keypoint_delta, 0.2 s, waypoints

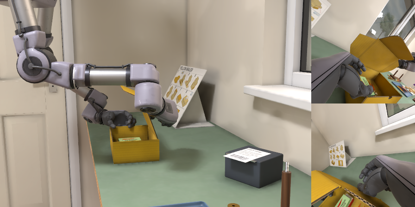R -1 236 1190, -36 53 77, 91 0 42, 11, tips 15 35 124, 22 62 125, 5 59 125, -11 41 66, -27 38 60. L -133 300 1349, 22 24 -95, -97 17 -18, 44, tips 19 -17 125, 23 -76 125, 5 -76 125, -11 -40 66, -27 -37 60. Base. Camera 1180, 0 16 99, 100 1 0

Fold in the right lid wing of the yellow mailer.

R499501504506500502496500498t500502501i500496500m500495500r500500500l500501499 L496511498494503500506502503t483504498i500500500m500499500r500501500l500500500 B500500500
